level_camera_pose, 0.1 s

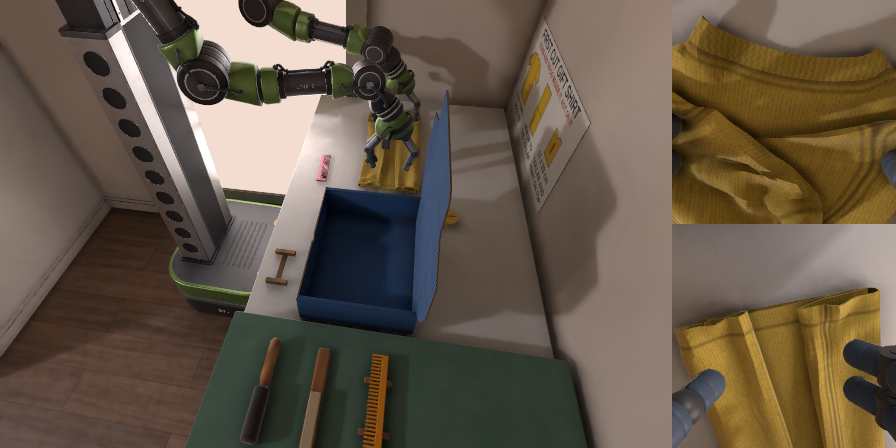R 130 659 765, 0 100 0, -96 0 27, 68, tips 0 -43 145, 12 42 146, -12 42 146. L 177 708 1046, 0 100 0, 100 0 -6, 116, tips 0 67 145, 12 -66 147, -12 -67 146. Base. Camera 730, -1 76 65, 100 2 0
R532665441500600500404500527068t500500500i500500500m500500500 L544677511500600500600500494116t500500500i500500500m500500500 B500500500

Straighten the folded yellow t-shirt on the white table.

R532665441500600500404500527069i500501500 L544677511500600500600500494126t500507499i500497499m500496500
